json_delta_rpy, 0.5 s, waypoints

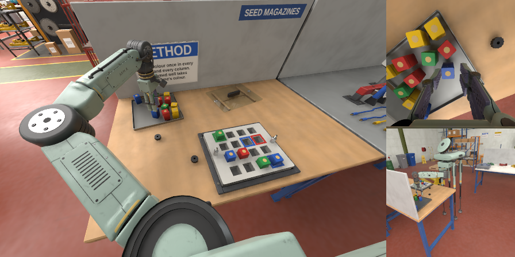R 797 63 94, -1 0 -100, -89 46 1, 41. Base. Camera 234 -16 498, 66 -14 -74, -21 -98 0

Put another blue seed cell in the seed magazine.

{"arm": {"position": {"x": 11.8, "y": 7.4, "z": -0.7}, "rotation": {"roll": 0.3, "pitch": -0.6, "yaw": 1.7}}, "base": {"forward": 0.0, "left": 0.1, "turn_left": 0.0}}
